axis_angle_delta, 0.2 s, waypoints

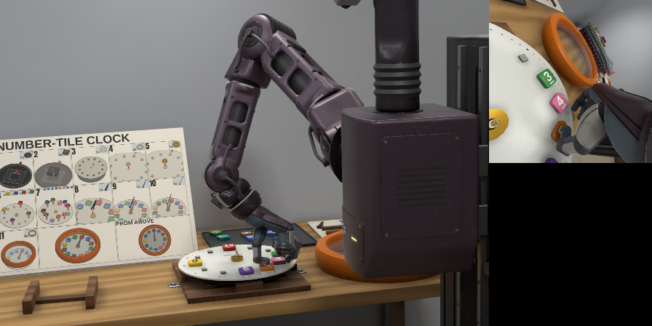R 175 -354 822, -3 24 -97, -99 -13 0, 17, tips 13 19 90, 14 61 92, 6 37 62, -9 34 55, -18 33 50. Base. Camera 391 1105 1276, -11 -98 -17, -99 12 -4

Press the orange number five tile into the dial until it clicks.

position: 0.0 -1.4 1.9; rotation: -0.87 0.34 0.35 1.4; gripper: 2.1; thumb: 0.3 -0.4 0.4; index: 0.0 0.0 0.0; middle: 0.0 0.0 -0.1; ring: 0.0 0.0 0.0; little: 0.0 0.0 0.0
base: 0.0 0.0 0.0
